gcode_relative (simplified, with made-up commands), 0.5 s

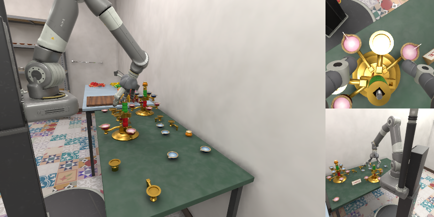R 395 -36 219, -28 40 -87, 80 60 2, 67, tips 0 -46 176, 30 124 157, 0 44 178, -30 124 158. Base. Camera -24 -896 455, 64 71 -28, 75 -66 5

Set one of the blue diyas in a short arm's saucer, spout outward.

G91 G1 X61.7 Y-43.1 Z21.1 A-8.2 B-6.3 C21.7 S67.5
